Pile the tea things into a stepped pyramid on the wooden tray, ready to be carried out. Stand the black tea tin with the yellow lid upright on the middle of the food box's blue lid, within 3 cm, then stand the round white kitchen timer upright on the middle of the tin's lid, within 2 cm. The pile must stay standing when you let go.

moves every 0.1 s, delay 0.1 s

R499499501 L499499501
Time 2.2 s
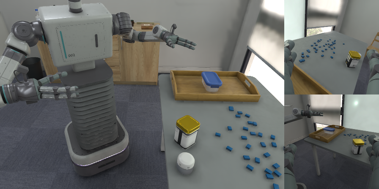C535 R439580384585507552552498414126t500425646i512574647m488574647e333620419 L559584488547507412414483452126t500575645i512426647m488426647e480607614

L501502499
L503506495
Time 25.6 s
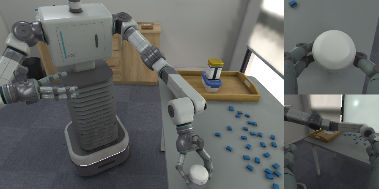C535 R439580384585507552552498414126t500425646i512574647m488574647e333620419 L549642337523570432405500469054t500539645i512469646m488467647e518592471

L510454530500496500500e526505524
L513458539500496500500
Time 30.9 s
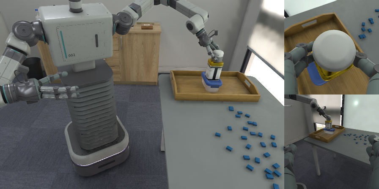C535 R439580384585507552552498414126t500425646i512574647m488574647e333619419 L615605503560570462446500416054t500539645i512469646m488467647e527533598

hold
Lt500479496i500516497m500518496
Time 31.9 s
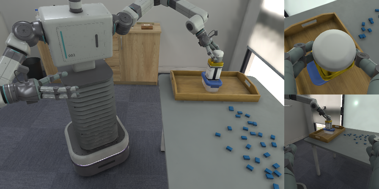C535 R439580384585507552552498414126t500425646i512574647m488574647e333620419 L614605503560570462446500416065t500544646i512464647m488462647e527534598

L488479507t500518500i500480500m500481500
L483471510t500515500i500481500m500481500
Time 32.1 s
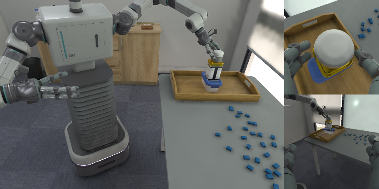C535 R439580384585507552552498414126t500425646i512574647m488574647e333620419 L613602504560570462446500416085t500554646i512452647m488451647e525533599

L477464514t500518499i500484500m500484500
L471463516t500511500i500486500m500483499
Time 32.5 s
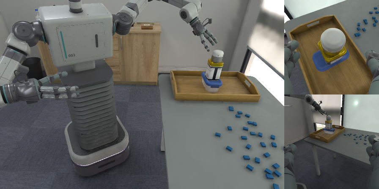C535 R439580384585507552552498414126t500425646i512574647m488574647e333620419 L603589510561570462447501415125t500573645i512431647m488430647e513529605

L468481519m500498500e473533526
L474488516t500502499i500498500e481533520
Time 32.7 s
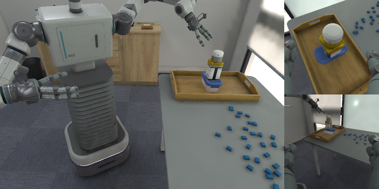C535 R439580384585507552552498414126t500425646i512574647m488574647e333620419 L596584515561570462446500416126t500574646i512427647m488427646e506533611

L481492511i500499500e488526514
L487495507e493516508
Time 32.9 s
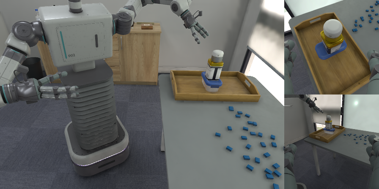C535 R439580384585507552552498414126t500425646i512574647m488574647e333620419 L591582518561570462446500416126t500575645i512426646m488426646e501540616

L493497504
hold
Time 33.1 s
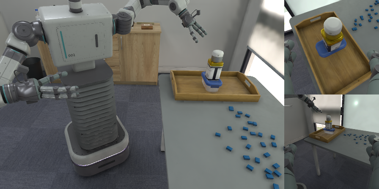C535 R439580384585507552552498414126t500425646i512574647m488574647e333620419 L589581519561570462446500416126t500575645i512426646m488426646e499544618

hold
hold
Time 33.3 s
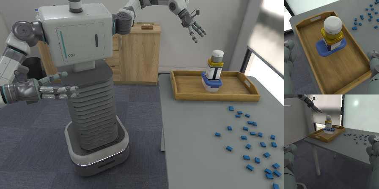C535 R439580384585507552552498414126t500425646i512574647m488574647e333620419 L589581519560570462446500416126t500575645i512426647m488426646e499545618

hold
hold
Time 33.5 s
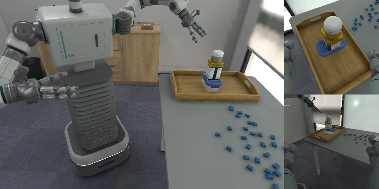C535 R439580384585507552552498414126t500425646i512574647m488574647e333620419 L589581519560570462446500416126t500575645i512426647m488426646e499545618

hold
hold
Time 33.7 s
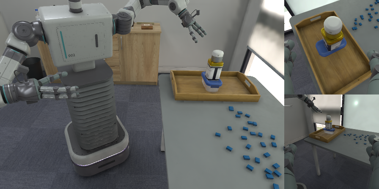C535 R439580384585507552552498414126t500425646i512574647m488574647e333620419 L589581519560570462446500416126t500575645i512426647m488426646e499545618

hold
hold
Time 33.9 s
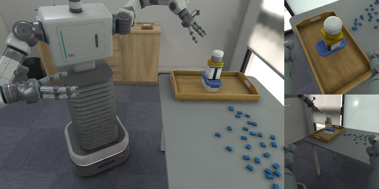C535 R439580384585507552552498414126t500425646i512574647m488574647e333620419 L589581519560570462446500416126t500575645i512426647m488426646e499545618

done
